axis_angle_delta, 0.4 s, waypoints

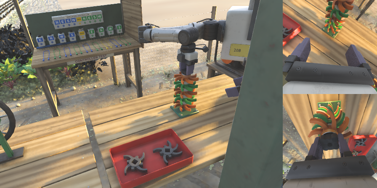R 376 -269 1051, 0 0 -100, 55 84 0, 41. L 454 -37 1041, -17 -85 -50, -98 19 0, 94. Base. Camera 1286 -17 1491, -74 -43 -52, -46 88 -7

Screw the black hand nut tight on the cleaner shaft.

right position: 0.0 -0.1 0.0; rotation: 0.00 0.00 -1.00 49.1; gripper: 3.1
left position: 0.0 0.0 0.0; rotation: -0.97 -0.18 0.14 0.1
base: 0.0 0.0 0.0
